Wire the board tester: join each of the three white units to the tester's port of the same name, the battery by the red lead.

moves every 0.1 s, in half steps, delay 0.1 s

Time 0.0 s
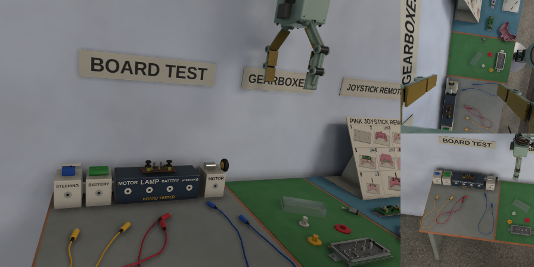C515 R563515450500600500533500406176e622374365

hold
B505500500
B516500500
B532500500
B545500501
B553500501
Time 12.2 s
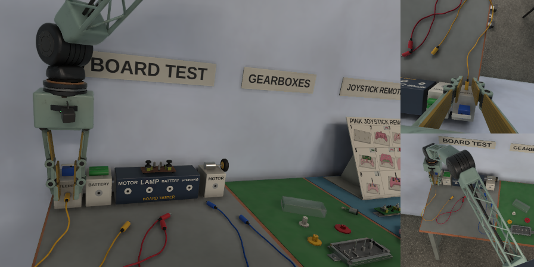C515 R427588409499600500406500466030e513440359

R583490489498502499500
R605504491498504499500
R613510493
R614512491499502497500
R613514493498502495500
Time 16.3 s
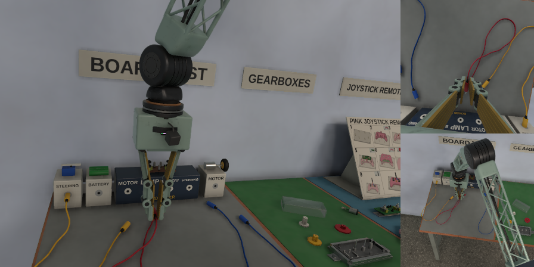C515 R480593404500600500405500470011e537413363

R396498516501498503500
R398496517
R398498517503498504500
R412500517503496504500
R427500518
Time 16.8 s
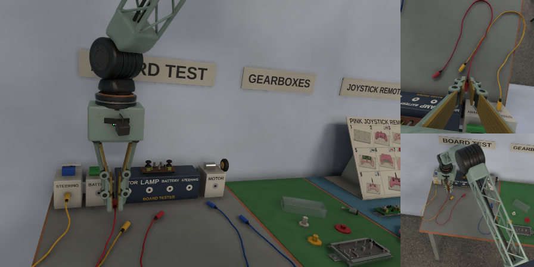C515 R454593408502600499405502468011e525425362

R455500520
R475500519500500504500
hold
R498500504
R500500500
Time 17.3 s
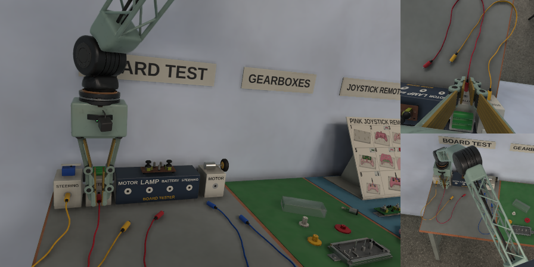C515 R445593412500600499406500467011e520432363

hold
hold
R499500506
R497500512502500501500
R494500517
R494500517504500502500
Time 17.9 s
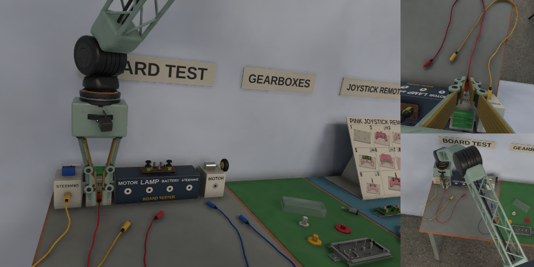C515 R445593413500600500406500467011e521432363

R494502517
R494500517504500502500
hold
hold
hold
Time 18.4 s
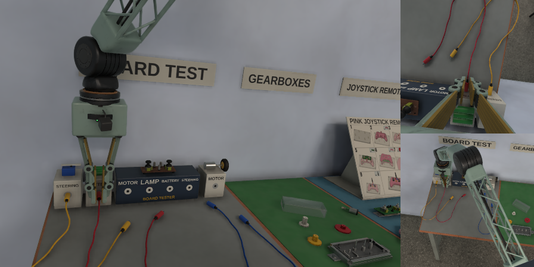C515 R444593416500600501406500467011e520434364

R494500513505500503500
R494500517
hold
hold
R496500509
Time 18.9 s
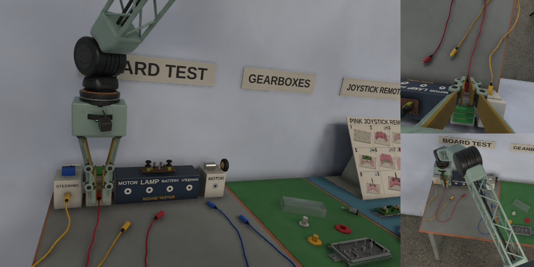C515 R444593416500600502406500467011e520434364

R498498504502498501500
R499498502498498499500
R501498498
R501498498500502500500
hold
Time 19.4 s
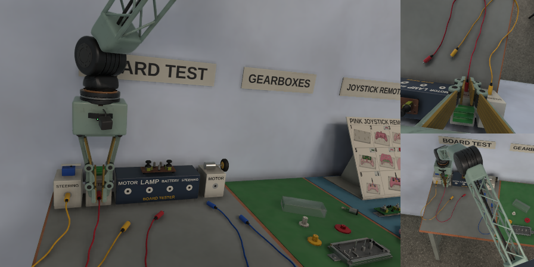C515 R444593416500600500406500466011e520434365

hold
R501498498498500499519
hold
hold
hold
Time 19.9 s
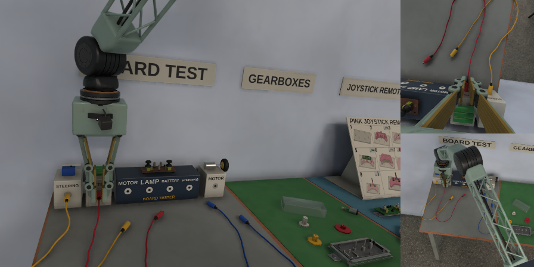C515 R444593416500600500406500467016e520434365

hold
hold
R501498498
R503486495
R507472490
R517464488500506500500
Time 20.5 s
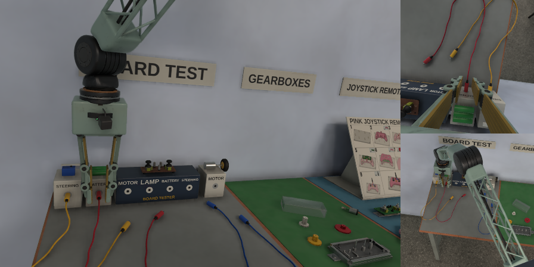C515 R444592415500600500406500467030e521433364

R528466489500514500500
R544478492500524500500
R556492499498532499500
R564506502498536499500
R564510502498538499500
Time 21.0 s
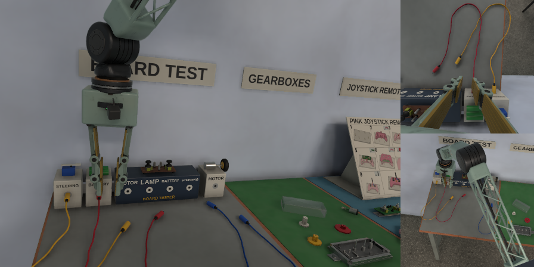C515 R453585413499600501402499482030e527423362

R563512499499538497500
R564514502499538497500
R564518502499538497500
R564514502498536499500
R562514501499536497500
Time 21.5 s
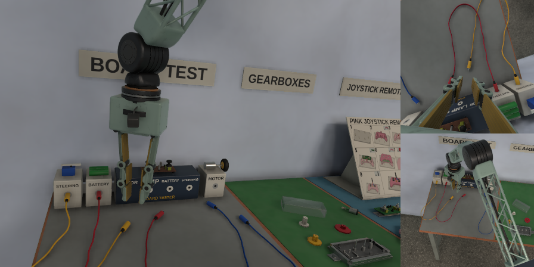C515 R469589414499600500401499517030e534417365

R560516500499534497500
R545512500499526497500
R530508501501516498500
R514502503501508498500
hold
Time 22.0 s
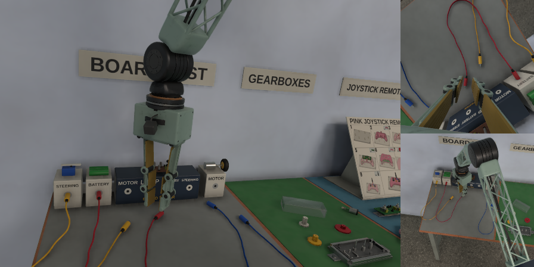C515 R482592414499600500409499541030e539414368

hold
hold
hold
hold
R500510500
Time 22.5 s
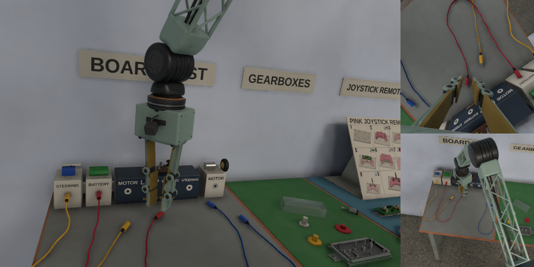C515 R483592414500600500409500542030e539414368

R500522500
R500536500
R502538501
R501532503500498500500
R499522502
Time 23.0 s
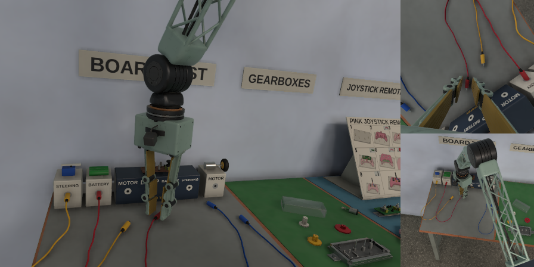C515 R483599414500600500409500542030e537418370

hold
R501504498
hold
R500500500500500500470
hold
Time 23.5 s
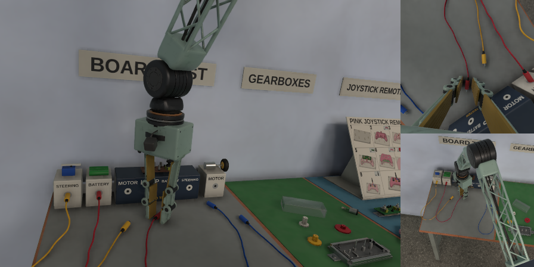C515 R483601414500600500409500542030e536420371

hold
hold
hold
hold
hold
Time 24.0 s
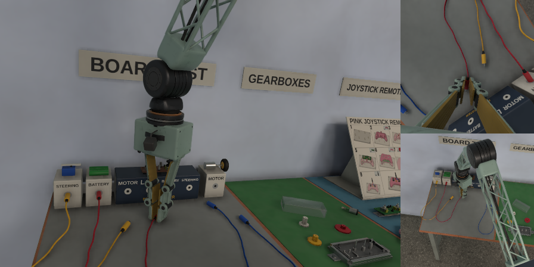C515 R483601414500600500409500541011e536420371

hold
R500486500500496500500
R501472503500490500500
R507464508500478500500
R512472517500468500500
R516484521498462499500
R517492524498460499500
